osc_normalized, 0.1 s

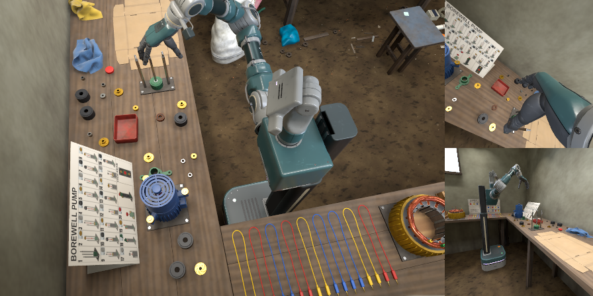R 375 -363 1258, 0 0 -100, 100 0 0, 96, tips 15 -12 123, 21 106 124, 4 106 125, -13 107 122, -28 104 102. Base. Camera 355 358 2036, -12 -42 -90, -98 22 3

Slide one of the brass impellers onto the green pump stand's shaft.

[-0.002, -0.001, 0.002, -0.001, -0.001, 0.000, -1.00, 0.000, 0.000, 0.000, 0.000, 0.000, 0.000, 0.000, -0.013, 0.000, 0.000, 0.000, 0.000, 0.000, 0.000, 0.000, 0.000, 0.000, 0.000]
